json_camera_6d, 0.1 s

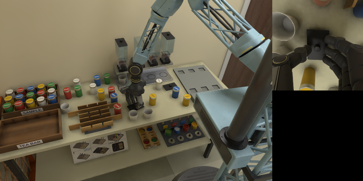R -3 78 1303, -1 75 66, -49 -58 65, 28, tips 0 -27 176, 30 25 178, 0 24 178, -30 25 178. Base. Camera 962, 1 -75 -66
{"arm": {"position": [-0.003, 0.078, 1.303], "rotation": [-0.872, 0.315, -0.374, -0.489, -0.578, 0.654], "gripper": 0.028, "thumb": [0.000, -0.027, 0.176], "index": [0.030, 0.025, 0.178], "middle": [0.000, 0.024, 0.178], "ring": [-0.030, 0.025, 0.178]}, "base": [0.000, 0.000, 0.000]}

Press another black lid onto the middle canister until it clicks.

{"arm": {"position": [-0.003, 0.078, 1.303], "rotation": [-0.872, 0.315, -0.374, -0.489, -0.578, 0.653], "gripper": 0.028, "thumb": [0.000, -0.027, 0.176], "index": [0.030, 0.024, 0.178], "middle": [0.000, 0.025, 0.178], "ring": [-0.030, 0.025, 0.178]}, "base": [0.000, 0.000, 0.000]}
